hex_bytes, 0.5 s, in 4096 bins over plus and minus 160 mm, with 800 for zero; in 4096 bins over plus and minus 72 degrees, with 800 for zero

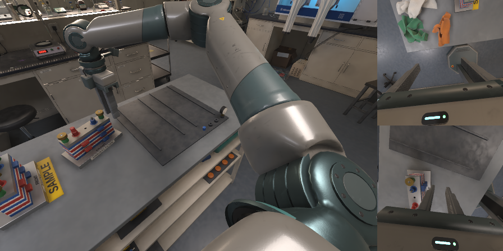R -286 383 491, -1 100 1, 81 1 -59, 34. L -501 190 -102, 1 100 0, 73 -1 69, 128. Base. Head -43 42. Camera 570, 0 68 74, 100 0 0

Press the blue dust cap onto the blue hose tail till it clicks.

CB2BBA9087FB809844BC18008087FD800800800000800800800800800
